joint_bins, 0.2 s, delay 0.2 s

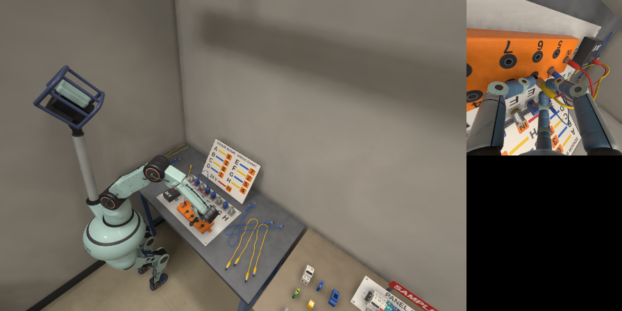R joints 61 37 95 38 82 -150, 296 -303 72, 22 67 -71, 27 66 70, 19, tips 0 -25 146, 12 4 146, -14 7 147. Torso joints 262. Base. Camera -207 -948 1191, 60 48 -64, 67 -74 7

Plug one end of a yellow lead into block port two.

127 129 128 129 127 128 6 128 128 128 128 128 128 128 128 128 128 128 128 128
